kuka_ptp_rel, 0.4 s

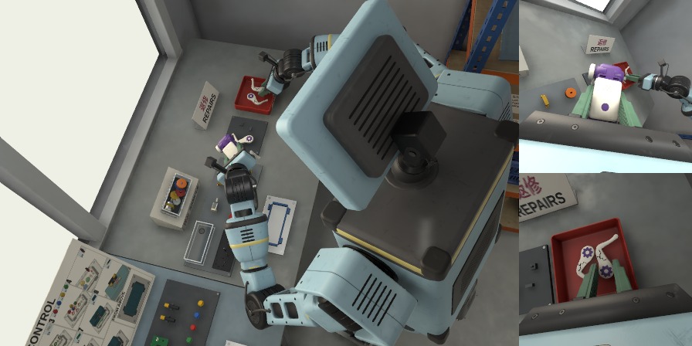R joints 81 39 -92 64 -110 34 17, 658 -292 26, 54 17 -83, 31 -95 0, 26. L joints 42 16 -37 106 -149 59 35, 539 12 158, 61 -59 -53, -36 -80 47, 41. Torso joints 489. Base. Camera -19 451 1397, 33 -30 -89, -81 -57 -10

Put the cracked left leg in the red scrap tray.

R: PTP_REL {A1 2.61, A2 -9.13, A3 0.51, A4 -16.07, A5 13.57, A6 15.54, A7 -14.73}
R: GRIP(0.3)
L: PTP_REL {A1 -0.03, A2 -0.03, A3 -0.03, A4 0.08, A5 -0.11, A6 0.06, A7 0.06}
L: GRIP(31.7)
